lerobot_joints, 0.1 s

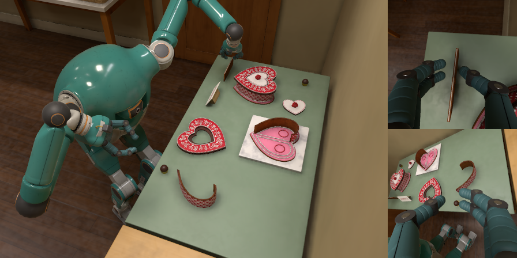R joints 75 71 22 132 -74 100 -32, 408 -198 1065, 47 58 -66, 40 -81 -43, 22, tips 0 -20 145, 12 19 147, -12 19 147. L joints 89 141 -73 128 -87 93 35, 221 581 884, -32 40 -86, 90 41 -14, 22, tips 0 20 146, 12 -19 147, -12 -19 147. Torso joints 328. Base. Camera 1003 -574 1838, -46 51 -73, 76 65 -2
{"right_j1.pos": 75.2, "right_j2.pos": 70.6, "right_j3.pos": 21.7, "right_j4.pos": 132.4, "right_j5.pos": -74.3, "right_j6.pos": 100.5, "right_j7.pos": -31.8, "right_grip.pos": 18, "right_thumb_x.pos": 0.0, "right_thumb_y.pos": -20.4, "right_thumb_z.pos": 145.2, "right_index_x.pos": 11.5, "right_index_y.pos": 18.9, "right_index_z.pos": 146.9, "right_middle_x.pos": -11.5, "right_middle_y.pos": 18.9, "right_middle_z.pos": 146.9, "left_j1.pos": 88.7, "left_j2.pos": 141.0, "left_j3.pos": -73.1, "left_j4.pos": 127.8, "left_j5.pos": -87.1, "left_j6.pos": 92.7, "left_j7.pos": 34.7, "left_grip.pos": 17, "left_thumb_x.pos": 0.0, "left_thumb_y.pos": 20.0, "left_thumb_z.pos": 145.7, "left_index_x.pos": 11.5, "left_index_y.pos": -18.6, "left_index_z.pos": 146.6, "left_middle_x.pos": -11.5, "left_middle_y.pos": -19.2, "left_middle_z.pos": 146.8, "t1.pos": 327.6, "forward.pos": 0.0, "left.pos": 0.0, "turn_left.pos": 0.0}

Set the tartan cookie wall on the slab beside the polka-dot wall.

{"right_j1.pos": 80.1, "right_j2.pos": 69.6, "right_j3.pos": 10.0, "right_j4.pos": 131.5, "right_j5.pos": -80.7, "right_j6.pos": 99.6, "right_j7.pos": -27.8, "right_grip.pos": 18, "right_thumb_x.pos": 0.0, "right_thumb_y.pos": -20.4, "right_thumb_z.pos": 145.3, "right_index_x.pos": 11.5, "right_index_y.pos": 19.3, "right_index_z.pos": 147.0, "right_middle_x.pos": -11.5, "right_middle_y.pos": 19.3, "right_middle_z.pos": 147.0, "left_j1.pos": 88.7, "left_j2.pos": 140.8, "left_j3.pos": -73.3, "left_j4.pos": 127.7, "left_j5.pos": -87.2, "left_j6.pos": 92.6, "left_j7.pos": 34.8, "left_grip.pos": 17, "left_thumb_x.pos": 0.0, "left_thumb_y.pos": 20.1, "left_thumb_z.pos": 145.7, "left_index_x.pos": 11.5, "left_index_y.pos": -18.0, "left_index_z.pos": 146.6, "left_middle_x.pos": -11.5, "left_middle_y.pos": -18.7, "left_middle_z.pos": 146.8, "t1.pos": 328.6, "forward.pos": 0.2, "left.pos": 0.0, "turn_left.pos": 0.0}
